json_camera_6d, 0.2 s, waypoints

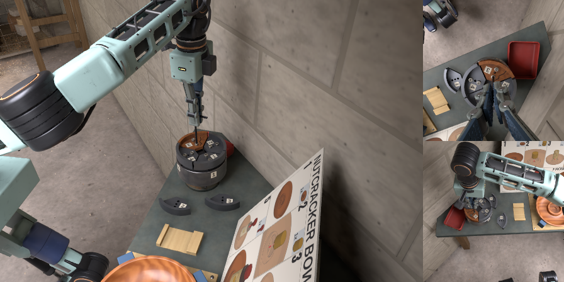R -38 -58 850, 2 78 63, 41 -58 71, 4. Base. Camera 674, -1 -78 -62
{"arm": {"position": [-0.038, -0.058, 0.850], "rotation": [-0.914, -0.242, 0.327, 0.406, -0.581, 0.705], "gripper": 0.004}, "base": [0.000, 0.000, 0.000]}

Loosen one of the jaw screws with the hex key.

{"arm": {"position": [-0.038, -0.056, 0.852], "rotation": [-0.998, 0.052, -0.038, -0.062, -0.628, 0.775], "gripper": 0.000}, "base": [0.000, 0.000, 0.000]}
